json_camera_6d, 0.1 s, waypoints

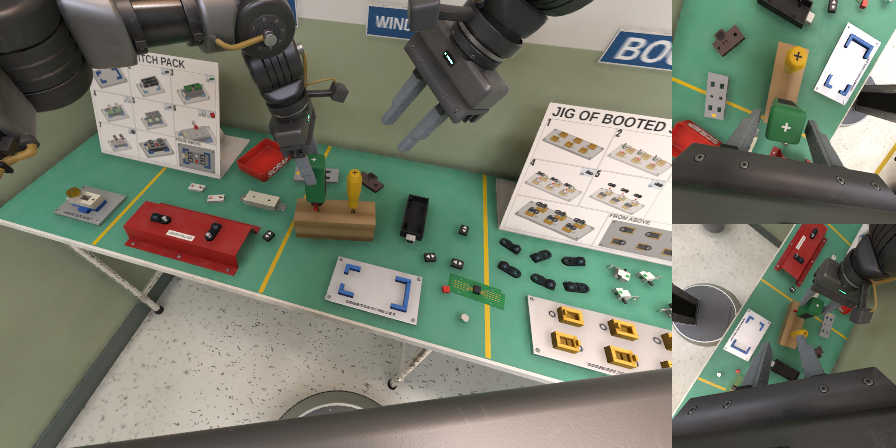R 86 -128 396, -45 44 78, -43 -87 24, 35. L -48 -115 587, 22 60 77, -7 80 -60, 62. Base. Head -6 53. Camera 607, 0 -60 -80
{"right": {"position": [0.086, -0.128, 0.396], "rotation": [-0.784, 0.223, -0.580, -0.426, -0.872, 0.242], "gripper": 0.035}, "left": {"position": [-0.048, -0.115, 0.587], "rotation": [0.974, -0.079, -0.214, -0.068, 0.797, -0.600], "gripper": 0.062}, "base": [0.000, 0.000, 0.000], "head": [-0.112, 0.925]}

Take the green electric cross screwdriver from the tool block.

{"right": {"position": [0.087, -0.128, 0.396], "rotation": [-0.782, 0.217, -0.584, -0.425, -0.871, 0.245], "gripper": 0.035}, "left": {"position": [-0.041, -0.100, 0.606], "rotation": [0.972, -0.089, -0.217, -0.059, 0.801, -0.596], "gripper": 0.062}, "base": [0.000, 0.000, 0.000], "head": [-0.103, 0.925]}
